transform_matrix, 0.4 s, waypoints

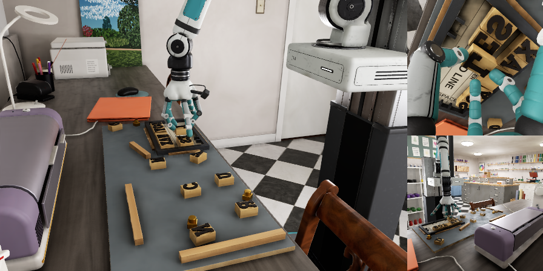R 497 -134 74, 0 1 -100, 98 -21 0, 41, tips 0 -28 146, 104 -34 136, 17 24 147, -16 22 146, -108 -35 134. Base. Camera 622 858 436, -18 -91 -37, -98 19 1
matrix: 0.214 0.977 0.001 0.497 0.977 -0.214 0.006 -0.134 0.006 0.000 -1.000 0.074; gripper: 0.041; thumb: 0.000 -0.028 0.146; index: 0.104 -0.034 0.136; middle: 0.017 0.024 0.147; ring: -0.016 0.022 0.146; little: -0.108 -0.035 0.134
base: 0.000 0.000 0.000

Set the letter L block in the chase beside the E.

matrix: 0.210 0.978 -0.001 0.494 0.978 -0.210 -0.001 -0.149 -0.001 0.000 -1.000 0.071; gripper: 0.026; thumb: 0.000 -0.026 0.145; middle: 0.015 0.020 0.145; ring: -0.016 0.022 0.145
